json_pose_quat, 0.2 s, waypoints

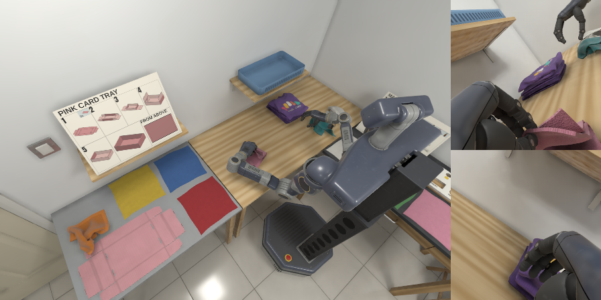R 469 -278 123, 37 26 -89, 88 20 42, 41, tips 15 19 124, 21 75 125, 4 75 125, -13 75 122, -28 78 109. L 494 138 99, 20 -54 -82, -33 75 -58, 0, tips 16 -43 123, 22 -56 126, 4 -54 125, -13 -50 122, -28 -52 109. Base. Camera -60 753 1225, 47 -34 -81, -56 -83 2
{"right": {"position": [0.469, -0.278, 0.123], "rotation": [0.068, 0.593, 0.772, 0.220], "gripper": 0.041, "thumb": [0.015, 0.019, 0.124], "index": [0.021, 0.075, 0.125], "middle": [0.004, 0.075, 0.125], "ring": [-0.013, 0.075, 0.122], "little": [-0.028, 0.078, 0.109]}, "left": {"position": [0.494, 0.138, 0.099], "rotation": [0.045, -0.190, 0.934, -0.300], "gripper": 0.000, "thumb": [0.016, -0.043, 0.123], "index": [0.022, -0.056, 0.126], "middle": [0.004, -0.054, 0.125], "ring": [-0.013, -0.050, 0.122], "little": [-0.028, -0.052, 0.109]}, "base": [0.000, 0.000, 0.000]}

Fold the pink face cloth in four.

{"right": {"index": [0.021, 0.074, 0.125], "middle": [0.004, 0.074, 0.125], "ring": [-0.013, 0.076, 0.122], "little": [-0.027, 0.077, 0.109]}, "left": {"position": [0.488, 0.153, 0.084], "rotation": [0.049, -0.188, 0.927, -0.321], "thumb": [0.016, -0.055, 0.118], "index": [0.020, -0.045, 0.122], "middle": [0.004, -0.051, 0.124], "little": [-0.028, -0.051, 0.109]}}
